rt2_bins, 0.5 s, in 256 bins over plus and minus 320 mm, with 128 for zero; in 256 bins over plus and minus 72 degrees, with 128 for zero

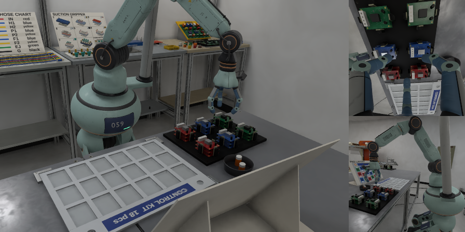R 411 255 131, 0 -1 -100, 85 -52 1, 73, tips 0 -45 147, 38 22 147, -38 22 147. Base. Camera 1119 -484 528, -74 54 -40, 57 82 5

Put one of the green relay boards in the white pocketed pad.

0 134 168 112 128 128 88 124 128 128 128 128 128 128 128 128 128 128 128 128
